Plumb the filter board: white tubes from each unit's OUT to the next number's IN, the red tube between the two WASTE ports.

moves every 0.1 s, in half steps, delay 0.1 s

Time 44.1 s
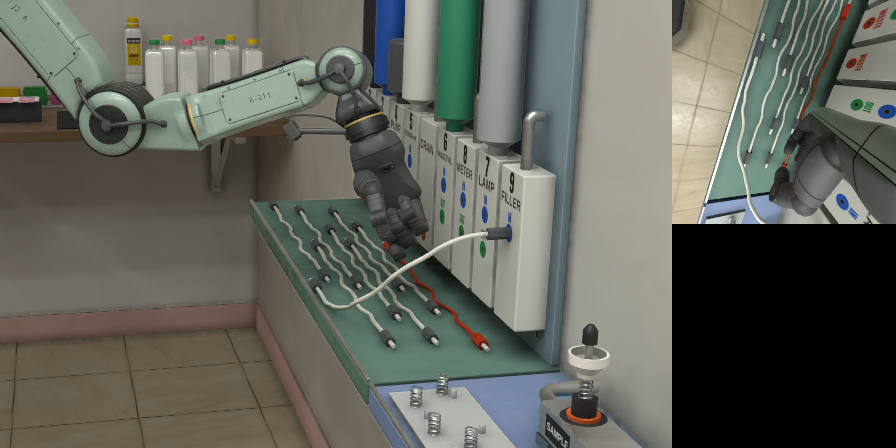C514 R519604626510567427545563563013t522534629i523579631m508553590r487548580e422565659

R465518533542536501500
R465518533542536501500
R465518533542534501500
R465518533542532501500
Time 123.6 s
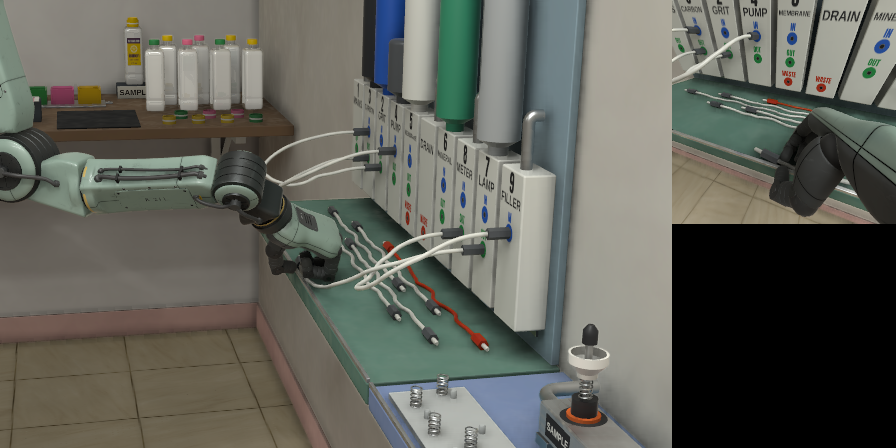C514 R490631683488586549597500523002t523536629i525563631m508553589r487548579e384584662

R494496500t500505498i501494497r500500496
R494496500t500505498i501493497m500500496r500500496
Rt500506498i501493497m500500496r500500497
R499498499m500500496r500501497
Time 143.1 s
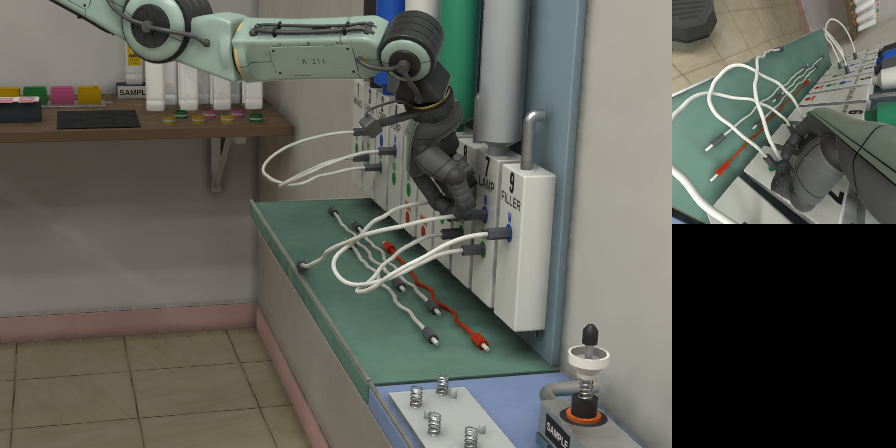C514 R546591619555581481482534592000t524544628i526563630m509554576r487552568e445531634

R499500501t498494501i498512501m499498510r500496509
Rt498493501i498511501m500499509r500498508
R500498500t497493502m500500503r500499506
R500498497m500501503
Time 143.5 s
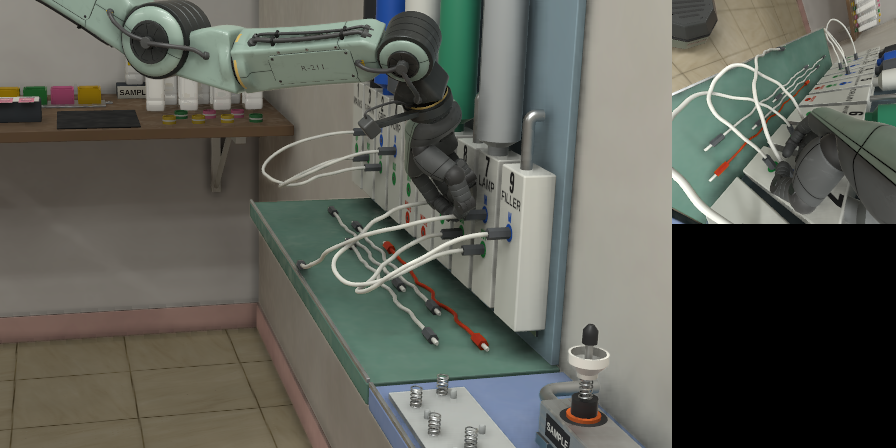C514 R546591619555581481482534592005t524539628i524575631m508552588r487548578e444533634

Rt497495501i500501500
R499494499t498495500i499503500
R493484504501504501500t500498500
R483470514506512503500t501500500i500502500
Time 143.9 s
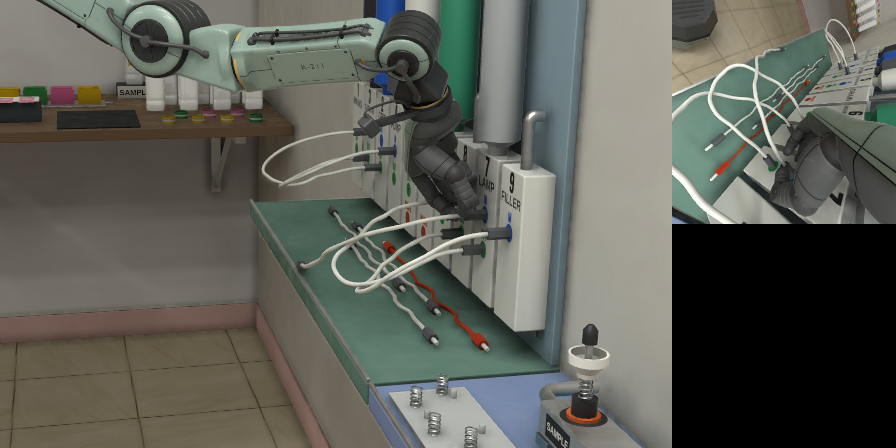C514 R545589619555582481483534593013t521533629i523578631m508552589r487548580e443534634

R473460520511522506500
R458464526515528508500
R445474530517530509500
R440482535518532510500
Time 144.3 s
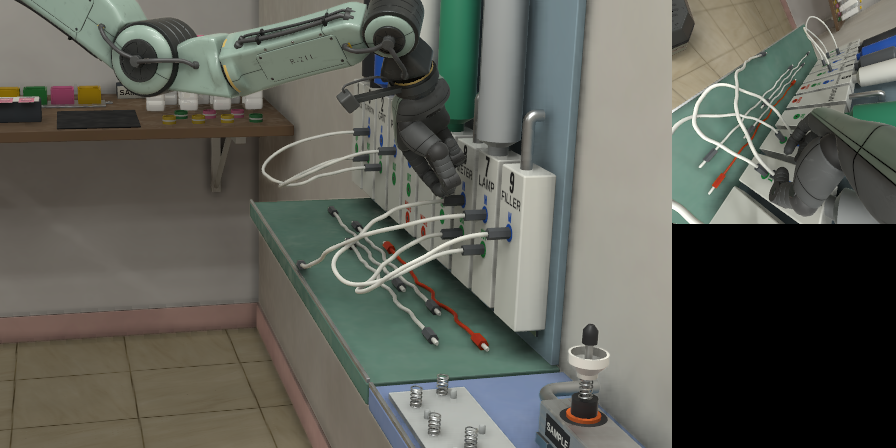C514 R536581624546586479500524597013t522534629i523579631m508552589r487548580e437545637

R438492548522538512500
R436508560524544513500
R440522568522546515500
R446530571522546515500
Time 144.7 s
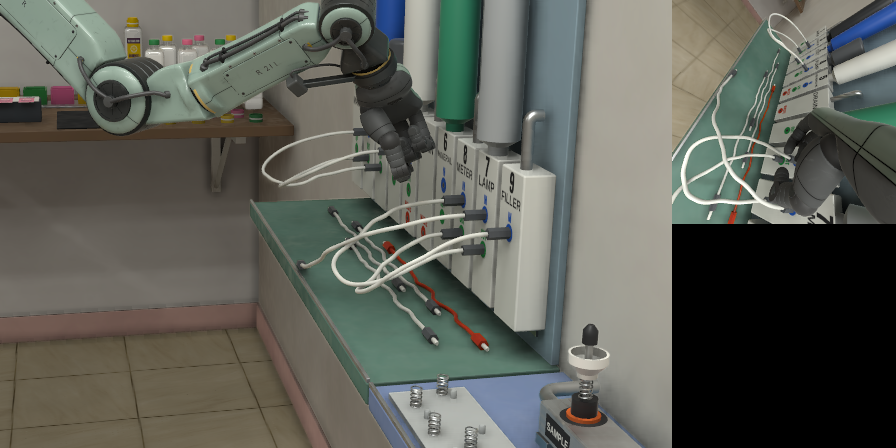C514 R523582634534592481525511596013t522534629i523579631m508552589r487548580e425560643

R449540568522546515500
R447546564522546515500
R446550562522546515500
R447552561524546513500
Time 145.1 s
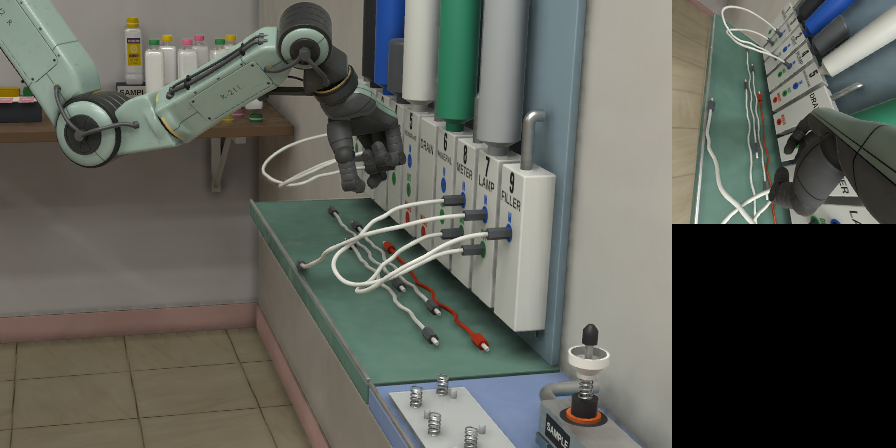C514 R511591649518598487557500582013t522534629i523579631m508552589r487548580e411572652

R449556559524544513500
R452558557521544513500
R452560557521546513500
R453560555522546512500
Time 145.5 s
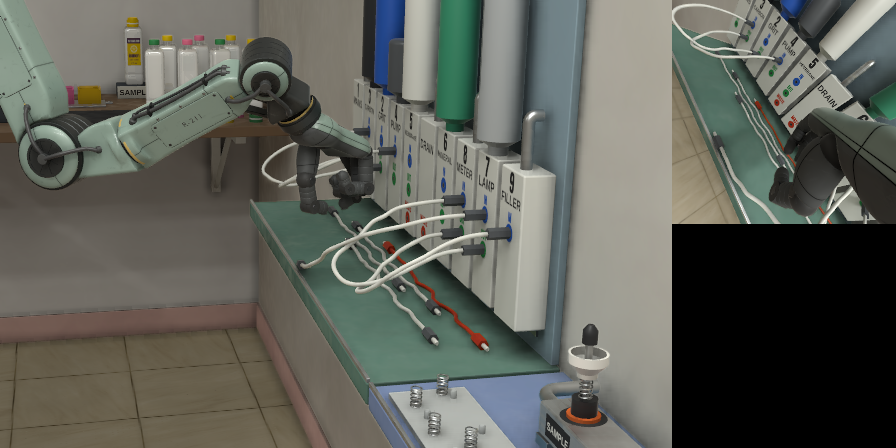C514 R499603663505600500582496557013t522534629i523579631m508552589r487548580e395580659

R453562555522546512500
R458562551522546512500
R468558539519542512500
R479548525517534509500
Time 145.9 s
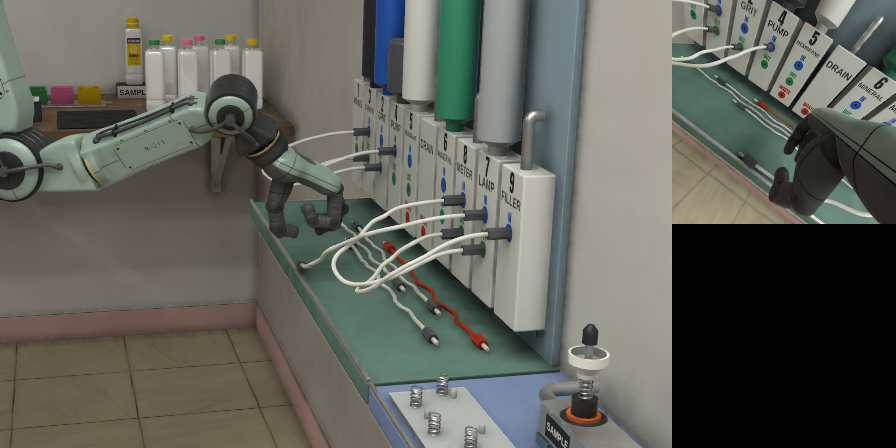C514 R489617675498599516597498525013t522534629i523579631m508552589r487548580e379585665

R491530511510522505500
R497516503504510502500
R500506500501502501500
R500502500
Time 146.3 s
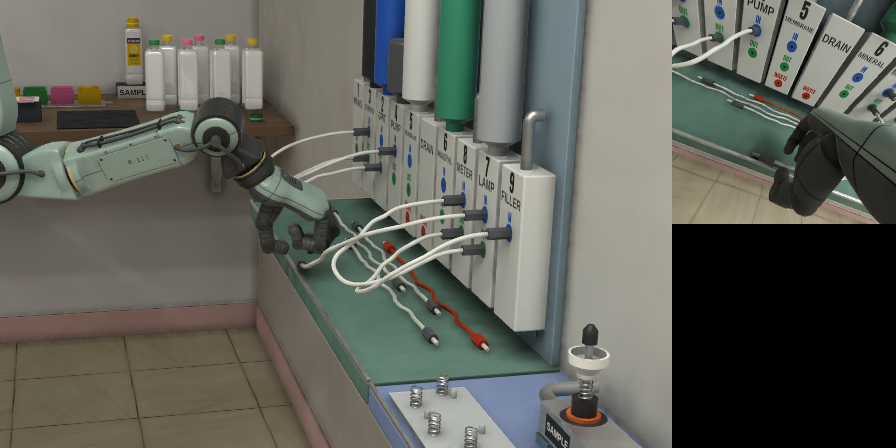C514 R487623678498597523599500511013t522534629i523579631m508552589r487548580e376586665

hold
hold
R499508499503500500500
R499518499
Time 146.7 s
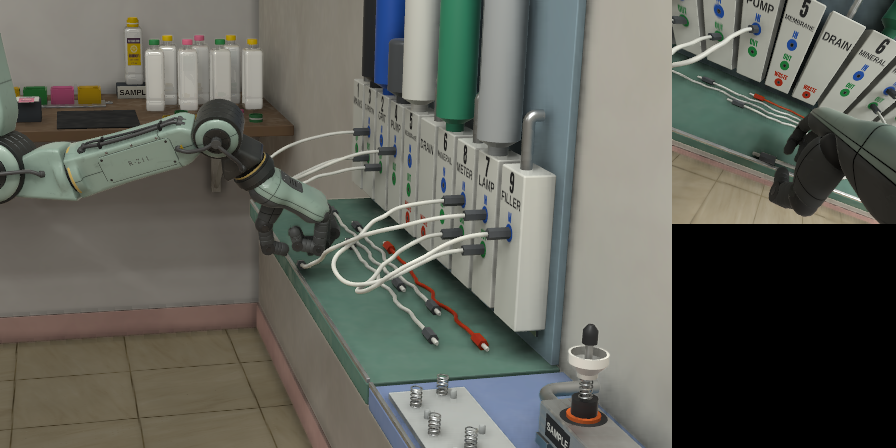C514 R487623677497597524599500511013t522534629i523579631m508552589r487548580e375586665

R500526500503500500500
R500528500
R500522500
R500516500
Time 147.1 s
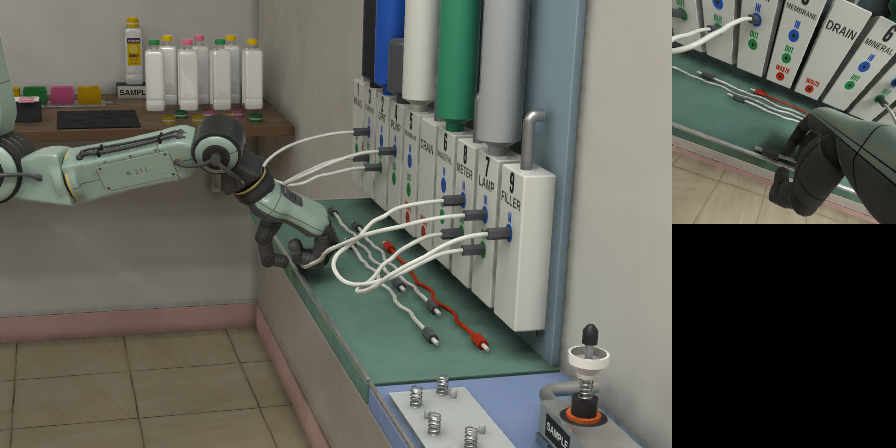C514 R487629678497597525599500511013t522534629i523579631m508552589r487548580e375586665

hold
hold
hold
R503502500t500504500i500496500
R508504500t500505500i500495500
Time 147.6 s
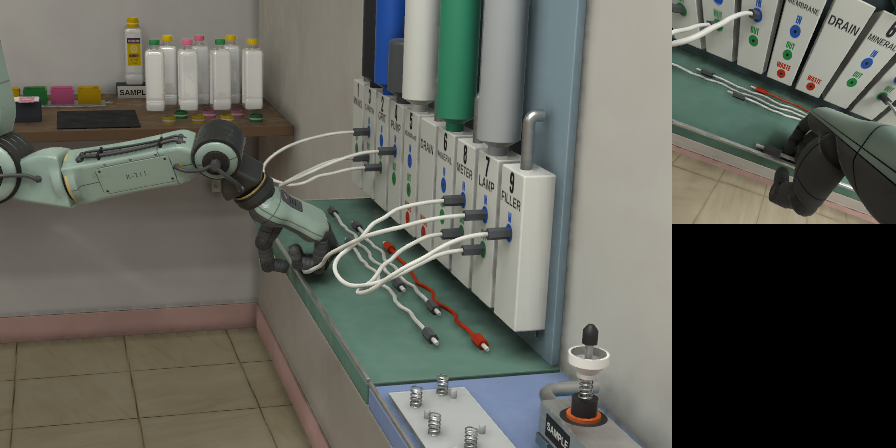C514 R488630677497597525599500511011t522535629i523578631m508552589r487548580e375586665

R510504502i500495500
R510502502i501495500
R510500502i501494500
R510498502t500501500i501494500
